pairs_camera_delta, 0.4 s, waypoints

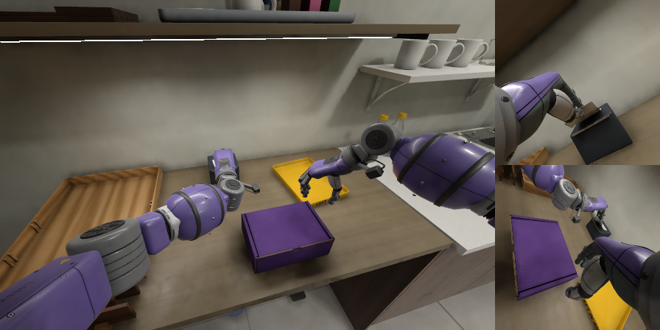R 204 90 571, 4 84 55, -86 -25 45, 56, tips 15 12 124, 21 82 126, 4 83 125, -12 83 122. L -82 -11 739, -18 7 98, 14 99 -5, 0, tips 15 -40 124, 21 -51 126, 3 -51 125, -12 -47 122. Base. Camera 532, 0 -82 -57

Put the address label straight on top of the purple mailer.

R: position x=+0 y=+0 z=+0 grip=+1 thumb thumb_x=+0 thumb_y=+0 thumb_z=+0 index index_x=+0 index_y=+0 index_z=+0 middle middle_x=+0 middle_y=+0 middle_z=+0 ring ring_x=+0 ring_y=+0 ring_z=+0 | L: position x=+15 y=-25 z=-52 rotation rx=+8.6 ry=-1.5 rz=+1.2 thumb thumb_x=+2 thumb_y=-19 thumb_z=-8 index index_x=-1 index_y=+14 index_z=-6 middle middle_x=+1 middle_y=+8 middle_z=-4 ring ring_x=+0 ring_y=+0 ring_z=+0 | base forward=+0 left=+0 turn_left=+0.0
